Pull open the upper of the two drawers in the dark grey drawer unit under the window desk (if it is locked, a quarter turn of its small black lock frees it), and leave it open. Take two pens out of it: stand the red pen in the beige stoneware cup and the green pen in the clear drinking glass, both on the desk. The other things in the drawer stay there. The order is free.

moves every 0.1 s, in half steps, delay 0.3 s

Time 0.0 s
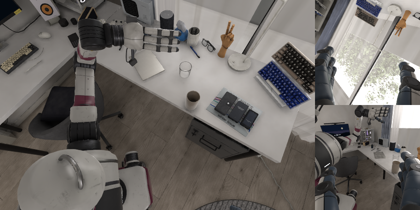C566 R530628218455507589589499546126t500425645i523574647m500574647r477574647e503616108 L504598358593529524465543583126t500576645i523426647m500426647r477426647e408642372

hold
R502508501 L504508500
R506524501499500502500e510518499 L509524501499500502500e511522502
R509544501500500504500e517540496 L511542502500500504500e524542503
R511558502e520554491 L512558503e527560505
R507560500e519558488 L509560501e524568503
R498552499500500500500e516560486 L500554500500500500500e526566504
R498546499e514560485 L500546500e530560505
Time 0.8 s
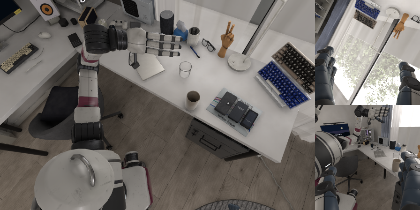C566 R532635218455506589589501545126t500425645i523574647m500574647r477574647e505620108 L506605358592531524464542583126t500576645i523426647m500426647r477426647e410647372

R498544499e513558487 L500544500e530558505
R497540501e513558487 L494540501e528558504
R496534500e510554487 L493536500e523554505
R494528499499500497500e506550487 L492526497499500497500e523546505
R492516497500500496500e502542489 L490516496499500497500e523534505
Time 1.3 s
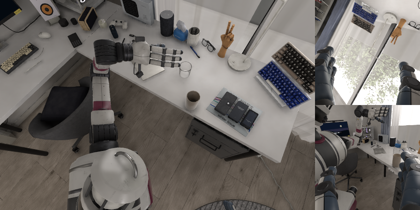C566 R532648218455506589589502545126t500425645i523574647m500574647r477574647e509635105 L507619358592531524464542583126t500576645i523426647m500426647r477426647e417664373

R491502499 L489502498500500496500e512520503
R494496499501498498500 L493496500501500498500
hold
hold
hold
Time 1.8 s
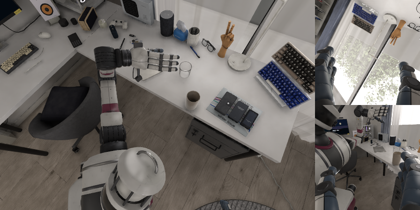C566 R531652218455507589589499545126t500425645i523574647m500574647r477574647e510647102 L504623358593529524465543583126t500576645i523426647m500426647r477426647e423674374

L485486505501498494500t500499500i500501500m500501500r500501500
L468468510504498486500t500498500
L446450518505496477500t500495502i500503501m500503501r500503501
L430438525505494473500t500497500i500503500m500503500r500503500
L419434527507492469500t500493502i500504501m500504501r500504501
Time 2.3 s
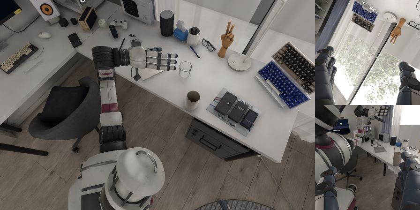C566 R530652218454507589589499546126t500425645i523574647m500574647r477574647e510646102 L502620359593526525466543584126t500575645i523427647m500427647r477427647e423674374

L415436527508492468500t500499499i500502499m500502499r500502499
L412442528507492469500t500497501i500501500m500501500r500501500
L407450529507490469500t500490502i500505501m500505501r500505501
L404456530506488468500t500500499i500501500m500501500r500501500
L401464530506486468500t500494501i500504501m500504501r500504501
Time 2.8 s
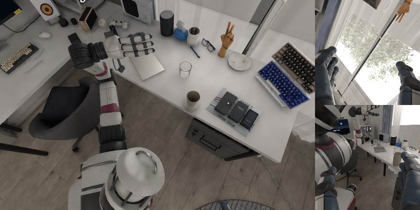C566 R530653218454507589589499546126t500425645i523574647m500574647r477574647e510646102 L483604365595500531473546585121t500570646i523431647m500431647r477431647e422679373

L399472529506486471500t500503498i500501499m500501499r500501499
L397478530506486471500t500498500i500501500m500501500r500501500
L394486530504484472500t500490502i500505501m500505501r500505501
L395494529502482471500t500499499i500500499m500500499r500500499
L395502529501482472500t500496500i500503500m500503500r500503500
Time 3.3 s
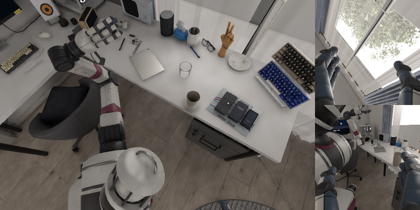C566 R530653218454507589589499546126t500425645i523574647m500574647r477574647e510646102 L456594373588473540476548585113t500566646i523435647m500435647r477435647e422683373

L395510529503482473500t500504498i500500499m500500499r500500499
L397518530501480475500t500500499
L398526528500480474500t500492501i500505501m500505501r500505501
L400534527497480475500t500500499i500499500m500499500r500499500
L403544527497480475500t500493501i500504501m500504501r500504501
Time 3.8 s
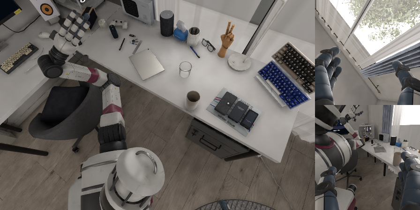C566 R530653218454507589589499546126t500425645i523574647m500574647r477574647e510646102 L428593380571451551476551582108t500562646i523437647m500437647r477437647e423688372

L406552526496480476500t500502498i500501499m500501499r500501499
L409558525496478476500t500499499i500502499m500502499r500502499
L415566523493478477500i500502499m500502499r500502499
L422574522492480479500t500498500i500504500m500504500r500504500
L429580519489480479500i500502500m500502500r500502500
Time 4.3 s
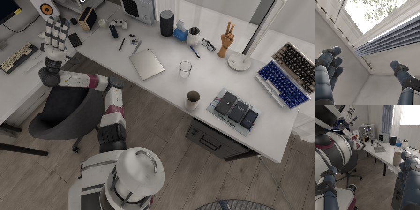C566 R530653218454507589589499546126t500425645i523574647m500574647r477574647e510646102 L402604388548439563474559577100t500558646i523440647m500440647r477440647e425696370

L433586520489480479500t500491501i500505501m500505501r500505501
L443592516488480481500t500499500i500499500m500499500r500499500e524550477
L450598516487482483500t500495500i500504500m500504500r500504500
L458602514486482484500t500502499i500502499m500502499r500502499
L465604511485482483500t500500499i500501500m500501500r500501500
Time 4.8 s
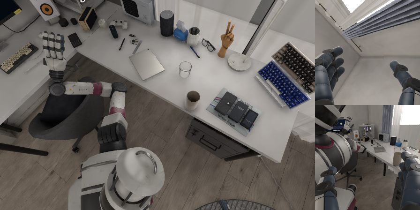C566 R530653218454507589589499546126t500425645i523574647m500574647r477574647e510646102 L382624393524437574473569567093t500555646i523444647m500444647r477444647e430706367

L473606509483484485500t500490500i500505500m500505500r500505500
L480608509483486485500t500497500i500504500m500504500r500504500
L486610508482486487500
L492612505482486487500t500498500i500502500m500502500r500502500
L501612503481488488500t500501500i500502500m500502500r500502500
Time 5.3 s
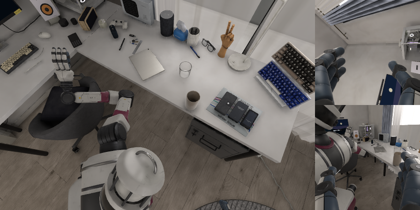C566 R530653218454507589589499546126t500425645i523574647m500574647r477574647e510646102 L372652396503446584475581553086t500551645i523448647m500448647r477448647e439718360

L509610501481490488500t500499500i500503500m500503500r500503500e554532463
L515610498481490488500t500490500i500507500m500507500r500507500e557530462
L521610497480492490500t500500499i500501500m500501500r500501500e558524463
L528608496482492491500t500493499i500504500m500504500r500504500e558516463
L532606494482494491500t500502500i500501500m500501500r500501500
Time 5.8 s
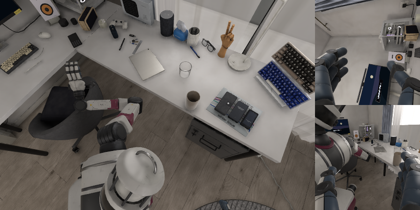C566 R530653218454507589589499546126t500425645i523574647m500574647r477574647e510646102 L371681397488460591479591537081t500550646i523452647m500452647r477452647e452727352

L537604490479494492500t500499500i500503500m500503500r500503500
L541602490479496492500t500492500i500507500m500507500r500507500
L547602489479498492500t500499500i500501500m500501500r500501500
L551604487481498493500t500492499i500505500m500505500r500505500
L557594484481498493500t500502500i500499500m500499500r500499500
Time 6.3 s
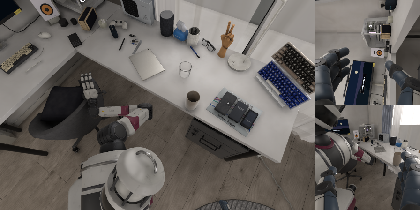C566 R530653218454507589589499546126t500425645i523574647m500574647r477574647e510646102 L379709396480477595485597520072t500546645i523456647m500456647r477456647e468731342

L561590482481500493500t500501500i500501500m500501500r500501500
L563590483480500495500t500502500i500499500m500499500r500499500
L560582483482502496500e550490458
L541552488
L515520495
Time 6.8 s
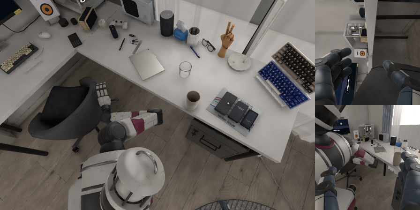C566 R530653218454507589589499546126t500425645i523574647m500574647r477574647e510646102 L393735392477496597491600502065t500542645i523459647m500459647r477459647e484729333

L502502501498500499500
hold
hold
L530532490492502497500t500498500i500501500m500501500r500501500
L562564480485504498500t500494500i500503500m500503500r500503500
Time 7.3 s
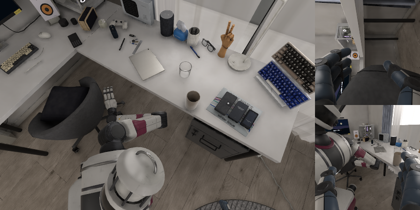C566 R530653218454507589589499546126t500425645i523574647m500574647r477574647e510646102 L400744390478503597493600495066t500543645i523459647m500459647r477459647e491728327

L580578474482504496500t500497500i500502500m500502500r500502500
L580576474482504496500t500491499i500505500m500505500r500505500
L581572473482506496500t500497500i500502500m500502500r500502500
L582568471482506496500t500499500i500501500m500501500r500501500
L587564470482506496500t500502500i500501500m500501500r500501500
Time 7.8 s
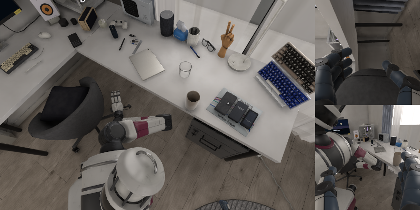C566 R530653218454507589589499546126t500425645i523574647m500574647r477574647e510646102 L413757386480514597496599485061t500539645i523461647m500461647r477461647e498725322

L588562468482508496500t500501500i500502500m500502500r500502500
L589558466483510497500e535472456
L589556466483510497500i500501500m500501500r500501500e532472456
L592552463483510497500t500496500i500502500m500502500r500502500
L593548461483510497500t500498500i500502500m500502500r500502500
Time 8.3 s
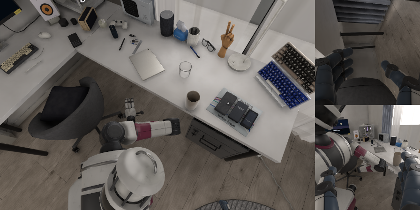C566 R530653218454507589589499546126t500425645i523574647m500574647r477574647e510646102 L435775378487530595497595470056t500537645i523463647m500463647r477463647e509717312

L595544461483512497500t500494499i500503499m500503499r500503499
L595542461483512497500t500499500i500503500m500503500r500503500
L596538459485514498500t500495500i500503500m500503500r500503500
L596536456485514498500t500500501
L597532454485514498500t500495500i500502500m500502500r500502500
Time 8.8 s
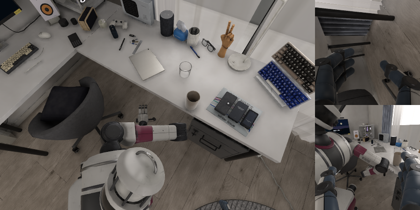C566 R530653218454507589589499546126t500425645i523574647m500574647r477574647e510646102 L460788368496543590496590457050t500534644i523466646m500466646r477466646e517708302

L595528453486514496500t500500501i500501500m500501500r500501500
L596526452486516496500i500501500m500501500r500501500e514466481
L597522450488518497500t500499500e512464496
L598518448488518497500t500499500i500502500m500502500r500502500e513466491
L597516447488518497500t500498500i500503500m500503500r500503500e513468491
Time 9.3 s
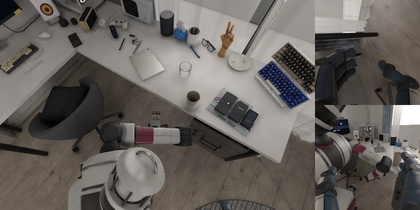C566 R530653218454507589589499546126t500425645i523574647m500574647r477574647e510646102 L485797356508554584493584446045t500531645i523469647m500469647r477469647e522699294

L595512446488518497500t500495499i500502500m500502500r500502500e511468493
L596508444488518497500t500498500i500503500m500503500r500503500e508468510
L595506442489520498500t500494499e507470504
L594504443489520498500t500499500i500503500m500503500r500503500
L594502441490520496500t500496499e505476492
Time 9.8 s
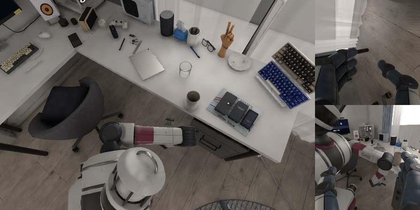C566 R530653218454507589589499546126t500425645i523574647m500574647r477574647e510647102 L511801342522562575485578439040t500529645i523471647m500471647r477471647e525691292

L593496438490522496500t500499500i500502500m500502500r500502500e504476500
L590492436490522496500t500496500e504476493
L588490435493522496500t500499500i500502500m500502500r500502500e504478490
L588488430493524496500t500496499i500503499m500503499r500503499e503482492
L586486431493524496500t500500501i500503500m500503500r500503500e503484507
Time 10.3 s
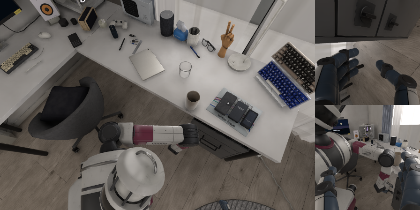C566 R530653218454507589589499546126t500425645i523574647m500574647r477574647e510646102 L536801326536568564475573437034t500526644i523474647m500474647r477474647e526684291

L582482429493524496500t500496500i500502500m500502500r500502500e502484501
L578480431495524497500t500500501e502484497
L564482443498522496500t500496499i500502500m500502500r500502500e501488494
L544488457498516496500t500501500i500501500m500501500r500501500
L524494477
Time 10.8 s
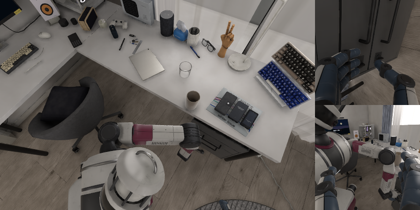C566 R530653218454507589589499546126t500425645i523574647m500574647r477574647e510646102 L559797308550569552465571439028t500523645i523477646m500477646r477477646e527679290

hold
L500500500
hold
hold
L513514510
L524530518i500499500m500499500r500499500
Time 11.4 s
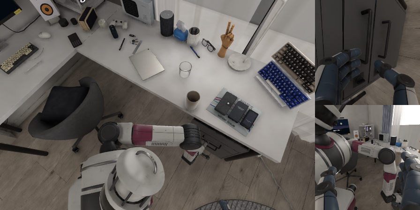C566 R530653218454507589589499546126t500425645i523574647m500574647r477574647e510646102 L567795300556569546461571441027t500523645i523478646m500478646r477478646e527677288

L529538521t500496499i500502500m500502500r500502500
L529536521t500497500i500503500m500503500r500503500
L525530520t500496499i500502500m500502500r500502500
L520526517t500489496i500506498m500506498r500506498
L511514509t500498500i500501500m500501500r500501500
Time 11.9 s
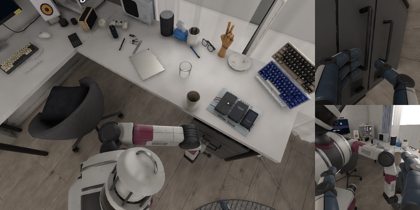C566 R530653218454507589589499546126t500425645i523574647m500574647r477574647e510646102 L572801303556569546461571441026t500522644i523479646m500479646r477479646e527682290

Lt500491497i500505499m500505499r500505499
Lt500487495i500508498m500508498r500508498
L500502500t500488495i500507498m500507498
L500502500t500486494i500508497m500508497r500510497
Lt500489495i500507498r500507498
